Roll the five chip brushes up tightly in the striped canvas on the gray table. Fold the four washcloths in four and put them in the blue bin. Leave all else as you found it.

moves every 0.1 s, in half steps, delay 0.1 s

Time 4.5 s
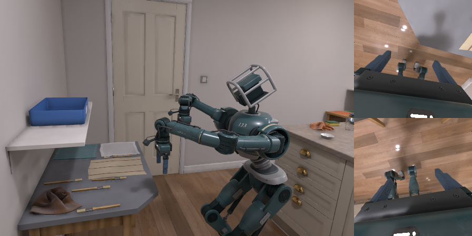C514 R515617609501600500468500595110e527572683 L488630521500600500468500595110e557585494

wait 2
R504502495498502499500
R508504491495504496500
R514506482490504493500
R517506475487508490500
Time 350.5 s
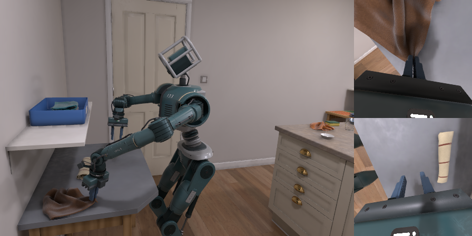C514 R416622592493599489406490466037e413577672 L414658494478597507549505587004e489568479

L558494522496496498500
L560494523497496497500
L563496527497496497500
L563494527497496497500
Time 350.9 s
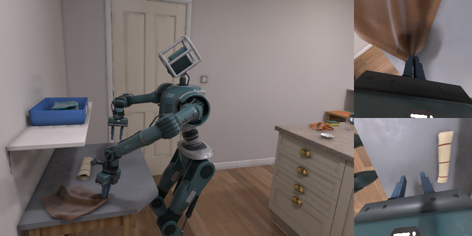C514 R416622592493599489406489466037e412576672 L427657499479598504547507588004e496563475

L563492527498496495500
L564494527498496495500
L564494529498496495500e544512488
L564494529498496495500
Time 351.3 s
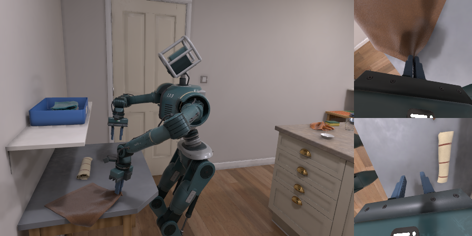C514 R416622592493599489406490466037e412576672 L441655505482598501544507589004e504562472

L563494527498496495500
L554496525
L546500524500500496500
L542502524502500496500
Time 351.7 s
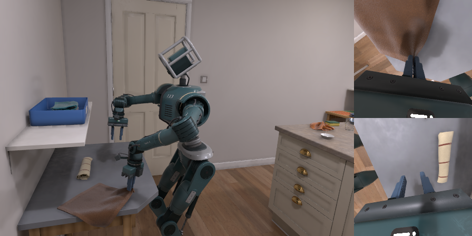C514 R416622592493599489406489466037e412577672 L453654511485599500543507590004e512564471

L540500524502500496500
L540500524502500496500
L540500524
L542502524502500496500
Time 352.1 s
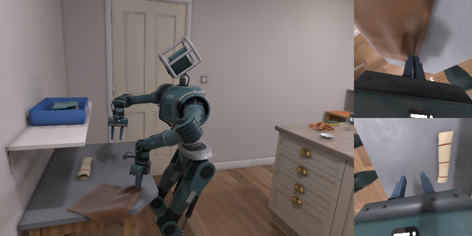C514 R416622592493599489406489466037e412577672 L462654516487599501543505590004e516565470

L538502523
L524500515
hold
L500500500501498498500
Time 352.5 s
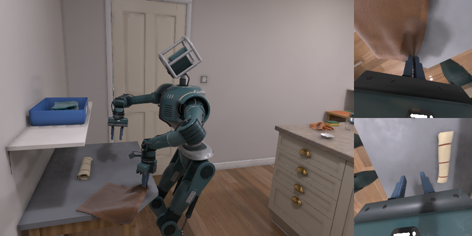C514 R416622592493599489406489466037e412577672 L468654520489599501543504590004e519566470

hold
L500500500500500500500
L500500500
hold
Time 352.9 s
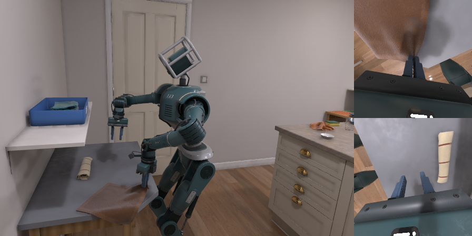C514 R416622592493599489406489466037e412577672 L468654520489599501543503590004e519566470

R501504494502498501497
R504522471503490499500
R507542449503478499497
R510552437503472499500
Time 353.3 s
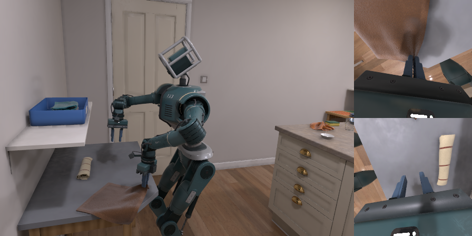C514 R416624589493599490408490463034e412578669 L468654520489599501543503590004e519566470

R512552436504470500497
R512552436503470497500
R510552435503472497496
R510552435503472499500
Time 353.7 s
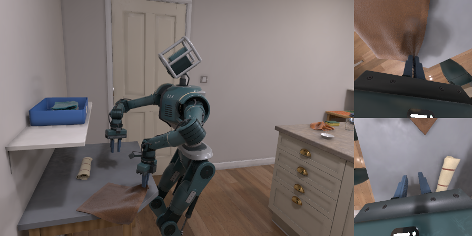C514 R419637574497600492419493442024e412583655 L468654520489599501543503590004e519566470

R510550435502472501500
R506546440504470500500
R502538444504470500496
R500534448502472501500
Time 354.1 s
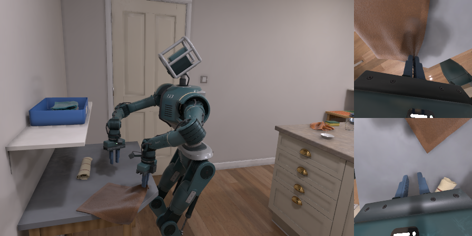C514 R420647561500600495434496425020e415587640 L468654520489599501543503590004e519566470

R500534448502472501500e521500441
R500536448504472502500
R501536446504472502496
R500538448504470502500
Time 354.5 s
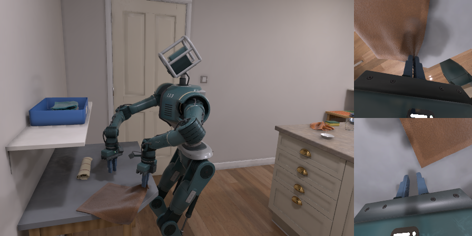C514 R421654549500600498451498413016e419588627 L468654520489599502543503590004e519566470

R500534450502472501500
R500528465502482501500
R500524478500490500500
R499522487499494502500
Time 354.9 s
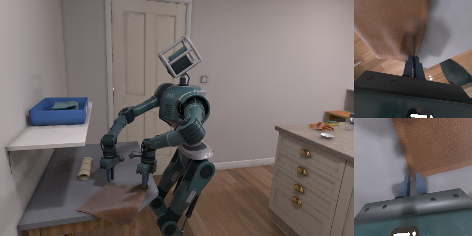C514 R421661541500600500466500406016e427589614 L468654520489599501543503590004e519566470

R500520489499496502500
R499516491
R500512496
R500510500
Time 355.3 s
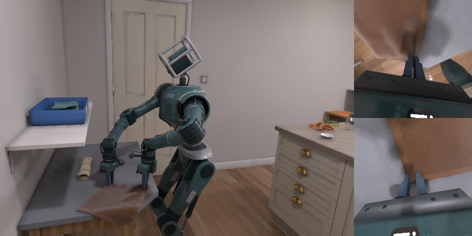C514 R421665538500600500469500405016e430591611 L468654520489599501543503590004e519566470

R500510500
R500508500
hold
hold
R502504516501506498500 L498504504500504500500
